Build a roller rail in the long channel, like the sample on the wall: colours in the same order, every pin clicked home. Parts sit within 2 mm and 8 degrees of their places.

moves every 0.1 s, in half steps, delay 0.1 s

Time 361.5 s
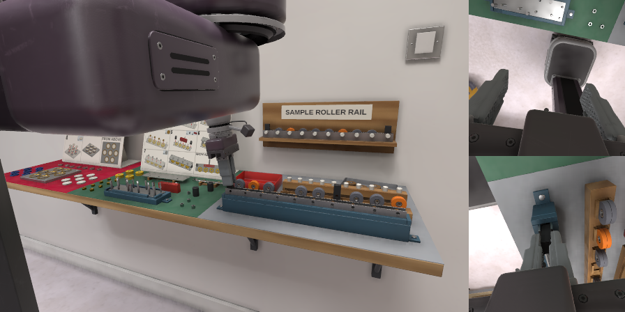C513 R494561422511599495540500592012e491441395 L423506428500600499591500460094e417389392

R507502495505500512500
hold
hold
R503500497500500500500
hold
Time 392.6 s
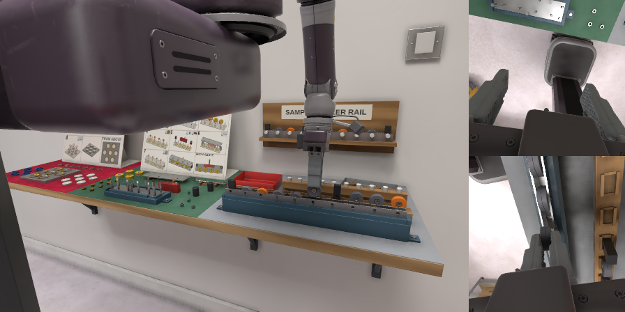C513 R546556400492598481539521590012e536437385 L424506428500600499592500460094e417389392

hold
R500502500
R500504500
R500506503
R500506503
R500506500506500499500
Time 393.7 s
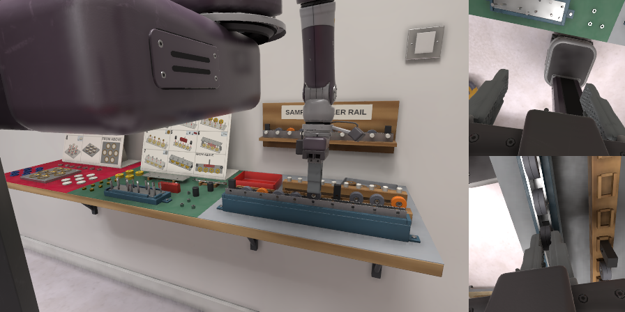C513 R546560400495599490540511591012e536438384 L424506427500600499592500460094e417389392

R498512496511500496500
R500508497
hold
R498500499
hold
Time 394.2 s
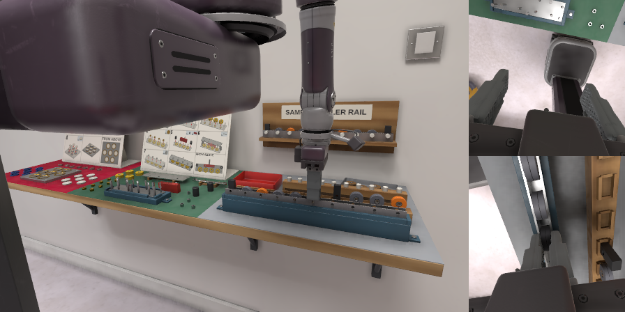C513 R545563400500600500540500592012e536439383 L424506428500600499592500460094e417389392

hold
R500498497500500500512
hold
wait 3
R500492500
R504484498
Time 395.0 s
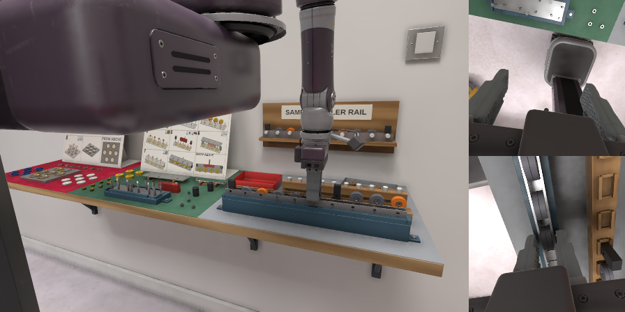C513 R545563400500600500540500592024e536439383 L424506428500600499592500460094e417389392

R520478498
R541476498
R564480499
R581484497
R592490496
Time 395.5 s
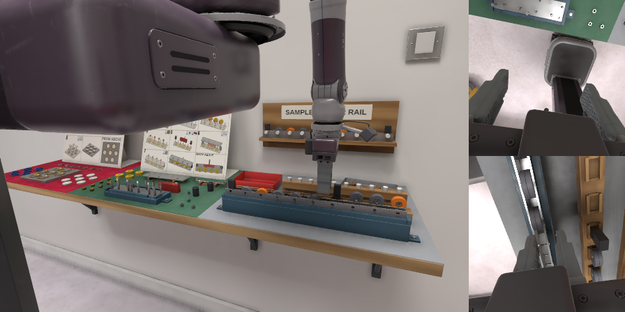C513 R554559400500600500540500592024e540436380 L423506428500600499592500460094e417389392

R599492497
R601496498
R601500498
R595506499
R588512498
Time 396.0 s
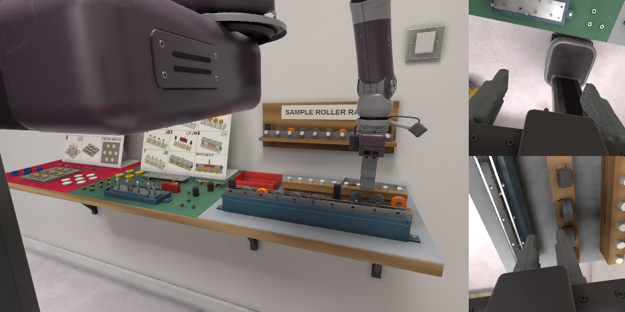C513 R580557400499600500540501592024e553442373 L424506427500600499592500460094e417389392

R571516496
R554520498503500497500
R530518499
R513516500
hold
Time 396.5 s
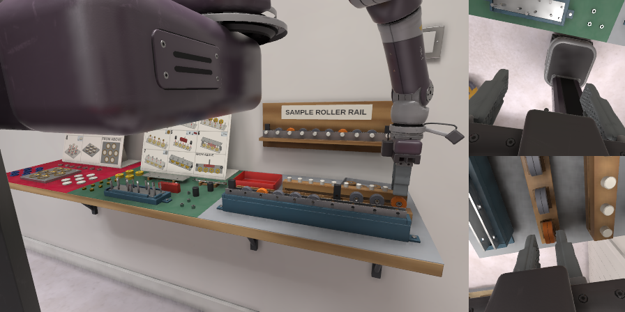C513 R597562400499600500540500592024e560454369 L424506427500600499592500460094e417389392

hold
R498498499
hold
R498500499
R497504500
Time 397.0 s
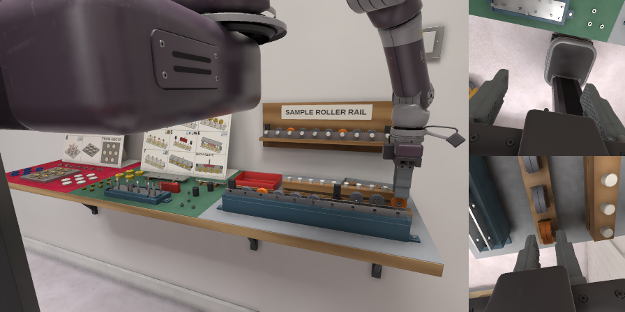C513 R598563400500600500540500592024e560456369 L424506427500600499592500460094e417389392

R497510500
R498512499
R498510499
hold
R498500499
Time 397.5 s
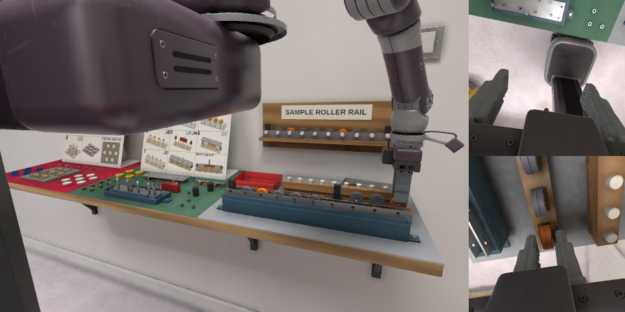C513 R597566400500600500540500592024e560459369 L424506428500600499592500460094e417389392

R498498499498500499476
hold
hold
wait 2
R497492497
R497482497
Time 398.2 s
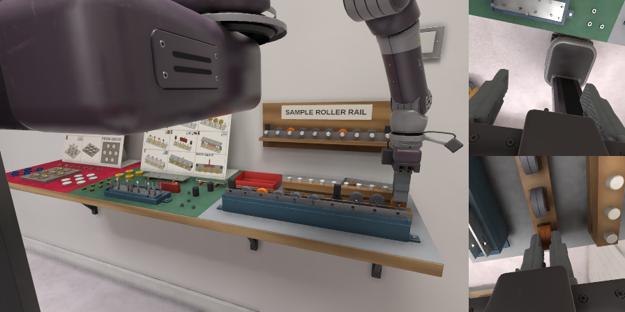C513 R597567400501600500540500592012e560459369 L424506427500600499592500460094e417389392

R496466499
R488454498
R464450496499500502500
R438454493497500503500
R418462492493498505500
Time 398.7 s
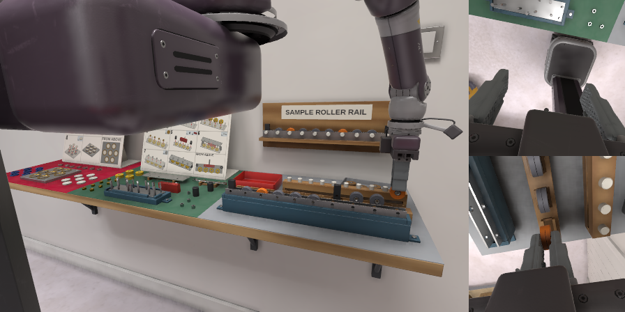C513 R594558400501600500540500591012e558449370 L424506427500600499592500460094e417389392

R407470490489498507500
R404478490486500507500
R404484490485500508500
R408494491485500508500
R416504492486500507500
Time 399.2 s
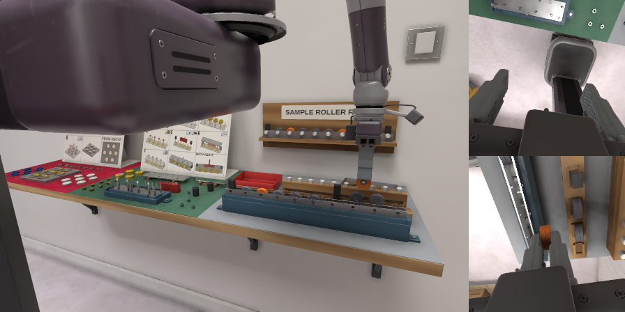C513 R571551397497600491540510591012e548435374 L424506428500600499592500460094e417389392

R431514495488500505500
R450524495491500505500
R473524495
R488518498497500503500
hold
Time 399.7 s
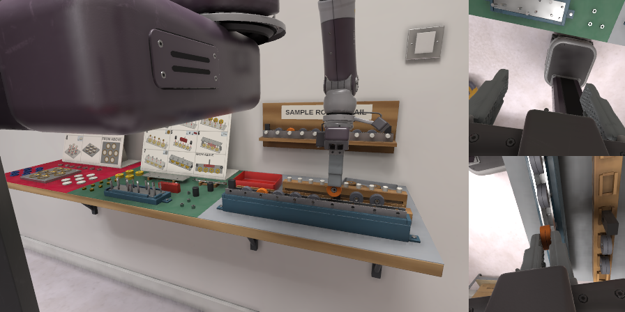C513 R556555396493598481539520590012e542437380 L424506428500600499592500460094e417389392

R498502499
hold
hold
R501500498
R503504500
R502506501
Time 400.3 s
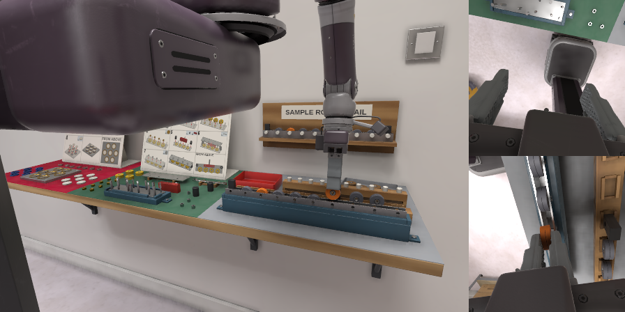C513 R556557396492598481539521590012e542439381 L424506428500600499592500460094e417389392

R500506503501500498500
R500506500505500497500
R498506496512500495500
R497508495516500493500
R497512495519500493500e507490495 Le500500500
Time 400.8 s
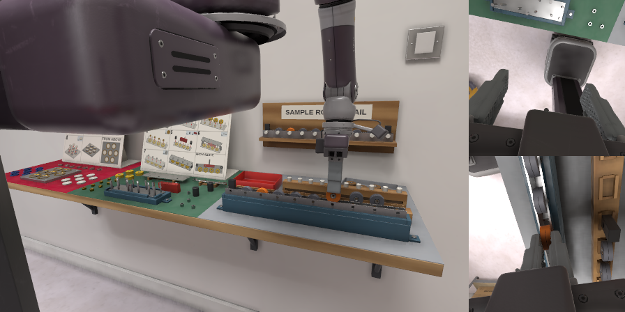C513 R556559396494599485539516590012e542439380 L424506427500600499592500460094e417389392

R498516496520500491500
R499516494518500491500
R498512496509500495500
R497508497
hold
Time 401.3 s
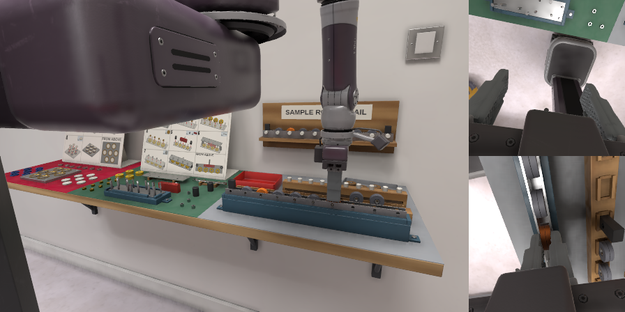C513 R556563395500600500540500592012e544439379 L424506428500600499592500460094e417389392

hold
hold
hold
R500500497500500500512
hold
hold
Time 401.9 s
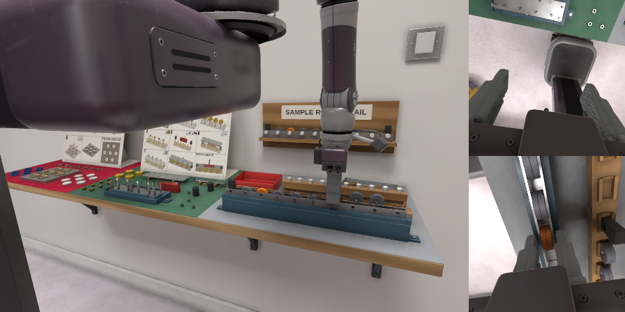C513 R556564395500600500540500592024e544439379 L424506428500600499592500460094e417389392

hold
R500492500
R500482500
R512472507
R530464520
R551468535
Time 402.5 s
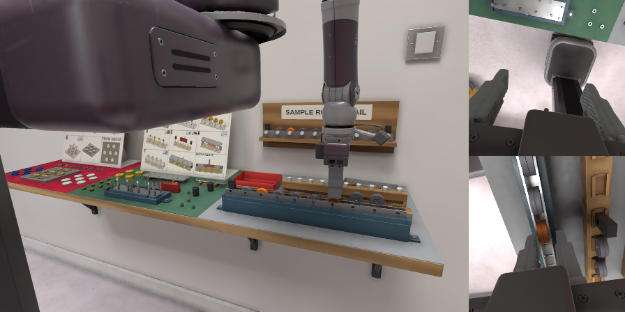C513 R557561396500600500540500592024e544437378 L424506428500600499592500460094e417389392

R567484545
R569504545
R562522541
R545530530
R524528515
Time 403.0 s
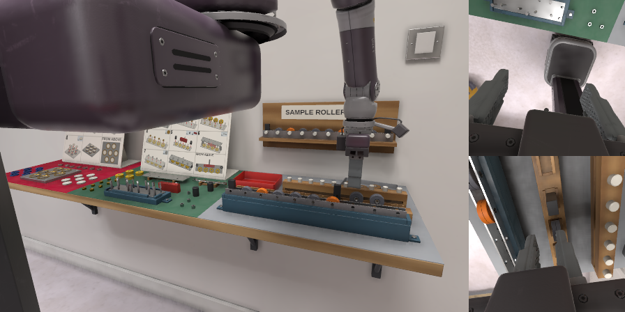C513 R574560408500600499540501592024e548443378 L424506428500600499592500460094e417389392

R507518504
R500508500
hold
hold
hold
R498504499
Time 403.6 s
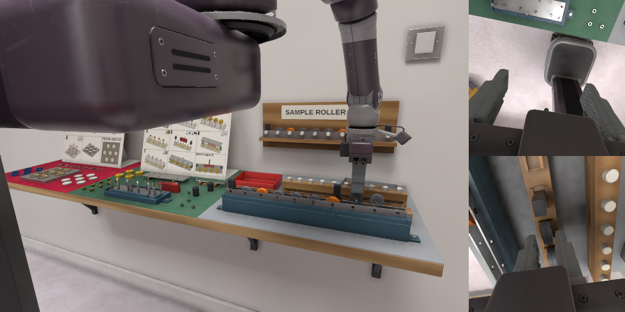C513 R576563409500600500540500592024e550449379 L424506427500600499592500460094e417389392

R498510499
R498512499503500500500
R498510499
R498506499
hold
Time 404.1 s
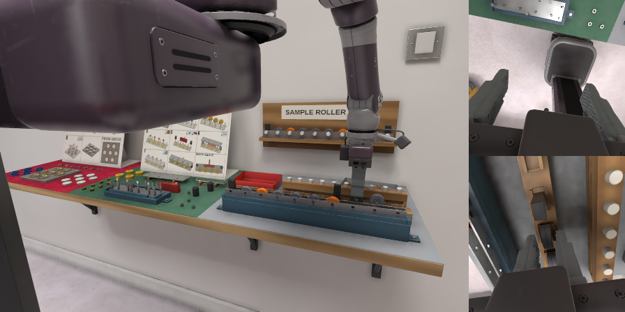C513 R576566409500600501540499592024e550451379 L424506428500600499592500460094e417389392

hold
R498498499500500500476
hold
hold
hold
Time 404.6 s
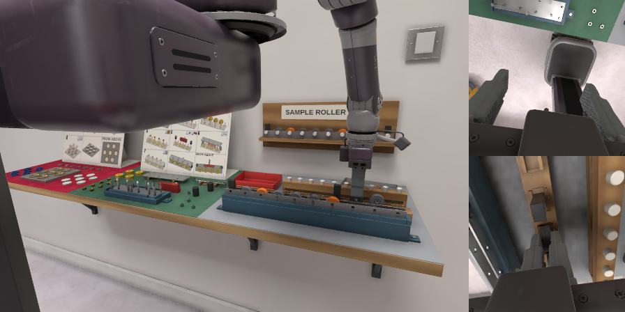C513 R576566410500600501540499592012e550452379 L424506428500600499592500460094e417389392

hold
R498492499
R498482499
R498468496
R495456491
R482450472496500502500
